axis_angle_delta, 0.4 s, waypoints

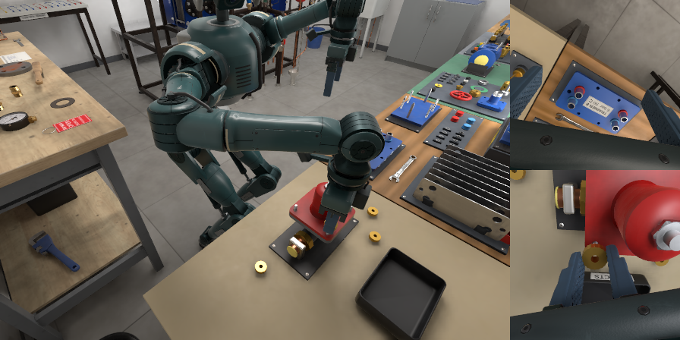R 513 -415 920, 1 0 -100, 7 100 0, 26. L 395 10 1022, 0 0 -100, 0 100 0, 110. Base. Camera 507 -779 1354, -31 67 -67, 90 43 1

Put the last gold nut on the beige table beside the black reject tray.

right position: 1.0 -2.1 0.6; rotation: 0.01 -0.01 -1.00 46.9; gripper: 0.0
left position: 0.0 0.0 0.0
